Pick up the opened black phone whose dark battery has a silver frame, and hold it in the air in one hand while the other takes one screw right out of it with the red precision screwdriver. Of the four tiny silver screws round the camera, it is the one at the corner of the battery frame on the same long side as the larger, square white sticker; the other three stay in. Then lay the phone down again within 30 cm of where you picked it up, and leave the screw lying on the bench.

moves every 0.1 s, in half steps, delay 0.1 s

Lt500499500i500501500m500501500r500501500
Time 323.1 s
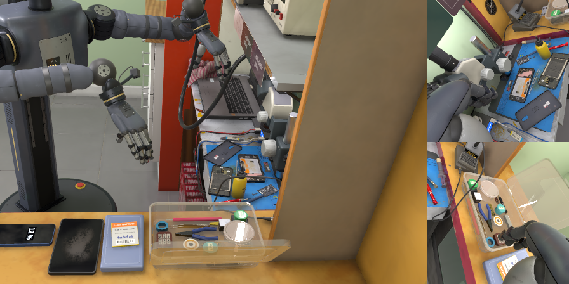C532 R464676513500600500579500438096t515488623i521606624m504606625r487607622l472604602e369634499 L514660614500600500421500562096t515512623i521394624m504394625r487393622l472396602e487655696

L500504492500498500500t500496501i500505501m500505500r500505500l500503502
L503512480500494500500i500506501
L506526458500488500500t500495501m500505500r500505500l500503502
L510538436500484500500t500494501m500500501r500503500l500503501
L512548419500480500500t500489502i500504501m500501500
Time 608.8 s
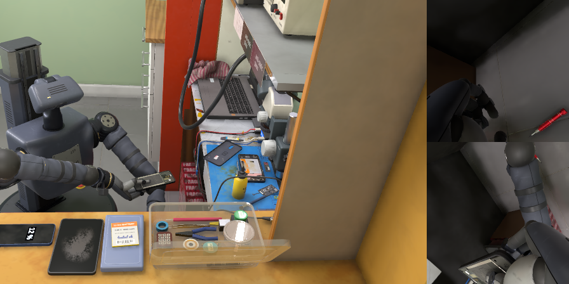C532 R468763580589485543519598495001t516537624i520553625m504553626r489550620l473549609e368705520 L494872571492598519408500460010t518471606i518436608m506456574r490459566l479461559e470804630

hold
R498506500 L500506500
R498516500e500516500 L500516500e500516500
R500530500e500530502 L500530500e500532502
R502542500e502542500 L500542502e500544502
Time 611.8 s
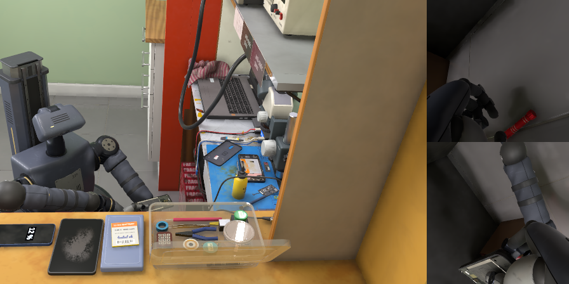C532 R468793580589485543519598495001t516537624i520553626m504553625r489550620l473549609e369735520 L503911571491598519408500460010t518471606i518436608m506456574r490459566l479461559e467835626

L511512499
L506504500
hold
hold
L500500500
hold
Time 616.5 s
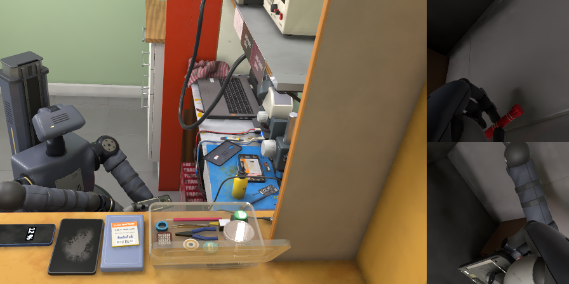C532 R468793580589485543519598495001t515537624i521553625m503553625r489550620l473549609e369735520 L501912574492598519409500460001t517465606i519444608m507456566r490458559l478459554e467837629

hold
hold
R500498500 L500498500
R500492500e500494500 L500492500e502492500
R500486500e500486500 L500486500e502484500
R498478500e500480498 L500480500e502478500
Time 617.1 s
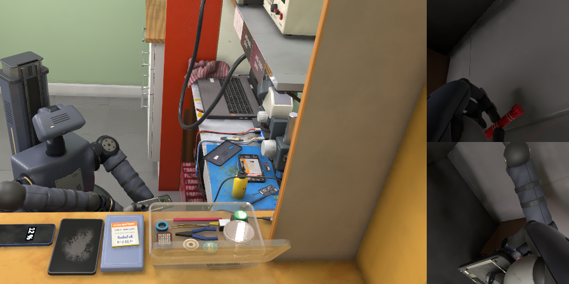C532 R468792580589485543519598495001t515537624i521553625m503553625r489550620l473549609e369734520 L501911574492598519409500460001t517465606i519444608m507456566r490458559l478459554e468836629

R500474500e500474498 L500474500e500474500
R500466500e502468499 L500466500e500468500
R500462500e502462500 L500462500e500462500
R500456500e500458502 L500456500e501458502
R500450502e495454503 L500450500e505456503
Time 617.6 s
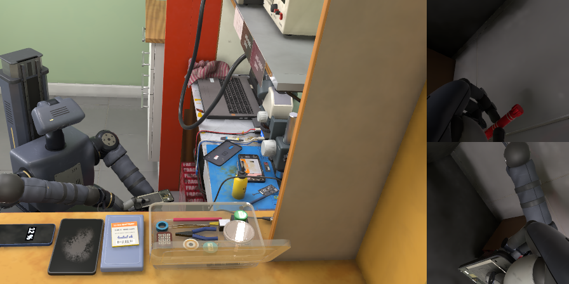C532 R468784580589485543519598495001t515537624i521553625m503553625r489550620l473549609e368726520 L501903574492598519409500460001t517465606i519444608m507456566r490458559l478459554e468828629

R500448502e495454505 L500450500e505458505
R500454500e498458501 L500456500e501460502
R500462500e502462499 L500462500e500460500
R500462500e502462499 L500464500e498460500
R498460500e500460498 L500460500e500460500
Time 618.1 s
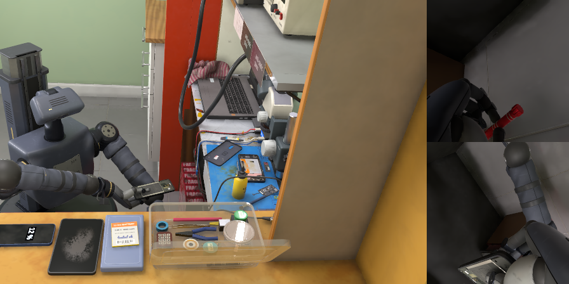C532 R468772580589485543519598495001t515537624i521553625m503553625r489550620l473549609e368714521 L501891574492598519409500459001t517465606i519444608m507456566r490458559l478459554e468817629

R500458500e500460498 L500458500e500460502
R500458500e500460500 L500456500e501460502
R500460500e500460500 L500460500e500460500
R500460500e500462498 L500462500e500460500
R500462500e502462499 L500462500e498460500
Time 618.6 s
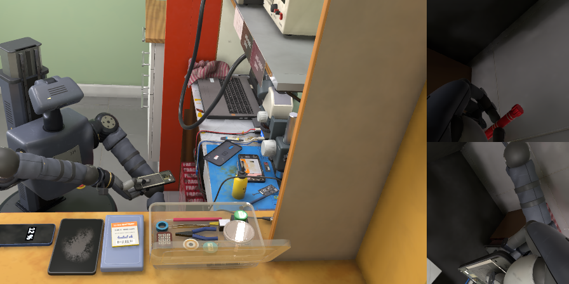C532 R468761580589485543519598495001t515537624i521553625m503553625r489550620l473549609e367703521 L501880574492598519409500459001t517465606i519444608m507456566r490458559l478459554e468806630

R500458500e500460500 L500458500e500460500
R498458500e500460500 L500458500e500460502
R500458500e500460498 L500460500e500460500
R500456500e500458500 L500458500e502458500
R500456500e500458500 L500456500e502458500
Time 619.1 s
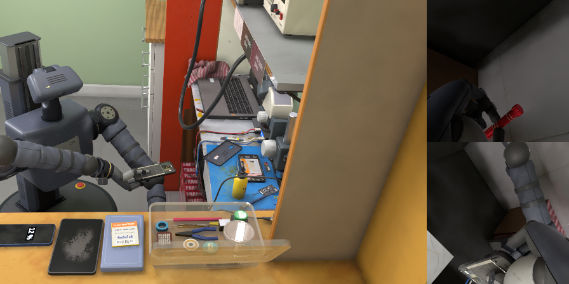C532 R468750580589485543519598495001t515537624i521553625m503553625r489550620l473549609e368693520 L501869574492598519409500459001t517465606i519444608m507456566r490458559l478459554e468795630

R500458502e500460500 L500458500e500458500
R500460500e502462499 L500462500e500460500
R500460500e502462499 L500460500e500460500
R500460500e502460499 L500460500e500460500
R500456500e500458500 L500458500e500460502
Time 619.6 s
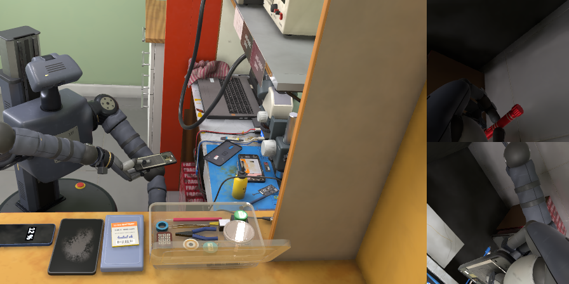C532 R468739580589485543519598495001t515537624i521553625m503553625r489550620l473549609e368681521 L501858574492598519409500460001t517465606i519444608m507456566r490458559l478459554e468784629

R500458500e500458500 L498458500e500460502
R498458500e500460498 L500460500e500458500
R498460501e500460498 L500458500e500458500
R500456500e500458500 L500456500e501458502
R500458500e502460500 L500458500e500458500
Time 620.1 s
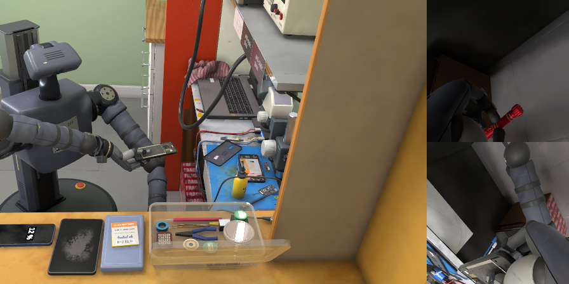C532 R468728580589485543519598495001t515537624i521553625m503553625r489550620l473549609e368670520 L501847574492598519409500460001t517465606i519444608m507456566r490458559l478459554e468772629

R500458500e502460499 L500460500e500458500
R500456500e500458500 L500456500e502458500
R500456500e500458500 L500456500e501458502
R500458502e502460499 L500458500e500460500
R500460502e502460499 L500460500e500460500
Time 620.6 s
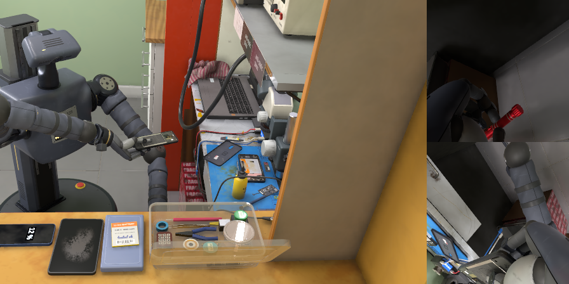C532 R468716580589485543519598495001t515537624i521553625m503553625r489550620l473549609e367659521 L501835574492598519409500460001t517465606i519444608m507456566r490458559l478459554e468761630

R500460500e500460500 L500460500e500460500
R500458500e500460500 L500458500e502460500
R500458500e500460500 L500458500e500460500
R498458500e500460498 L500460500e500460500
R498460500e500460498 L500462502e500460500
